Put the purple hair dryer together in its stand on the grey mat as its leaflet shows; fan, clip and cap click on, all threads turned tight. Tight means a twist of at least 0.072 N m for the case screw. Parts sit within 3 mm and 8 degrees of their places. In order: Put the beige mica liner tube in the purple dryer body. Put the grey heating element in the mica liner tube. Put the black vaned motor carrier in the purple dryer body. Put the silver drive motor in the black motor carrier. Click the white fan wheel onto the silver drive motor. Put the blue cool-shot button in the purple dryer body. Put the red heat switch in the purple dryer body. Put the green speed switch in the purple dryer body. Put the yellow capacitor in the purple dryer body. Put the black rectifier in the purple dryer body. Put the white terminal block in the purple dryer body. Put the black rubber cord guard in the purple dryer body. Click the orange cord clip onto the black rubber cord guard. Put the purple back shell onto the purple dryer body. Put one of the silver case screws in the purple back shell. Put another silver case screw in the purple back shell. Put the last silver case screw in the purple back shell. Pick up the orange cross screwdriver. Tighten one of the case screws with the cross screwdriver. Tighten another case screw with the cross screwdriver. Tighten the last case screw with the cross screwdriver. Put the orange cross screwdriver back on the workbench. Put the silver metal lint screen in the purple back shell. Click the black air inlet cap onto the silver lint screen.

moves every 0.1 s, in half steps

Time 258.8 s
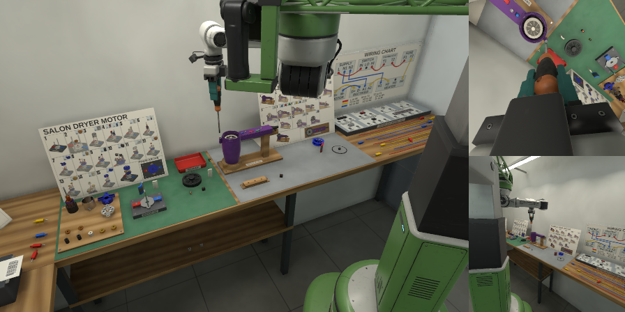C534 R477618522500600500472500404033e562570525

R500526500
R500518500
R502514500
R502508500500506500500
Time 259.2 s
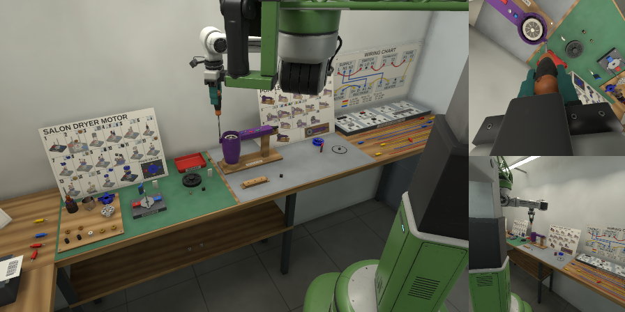C534 R477621522500600500472500404033e562572525

R500504502500546500500
R500504504500588500500e500502502
R502504504500610500500
R504502502500614500500
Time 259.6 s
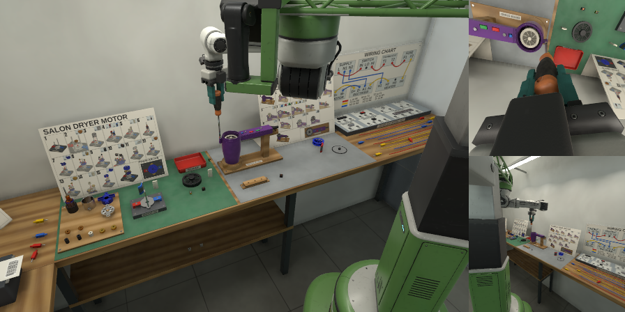C534 R477622523500600500421500438033e563572525

R504502502500614500500e510502498
R506502502500614500500
R504502500500614500500e510500498
R504502500500614500500
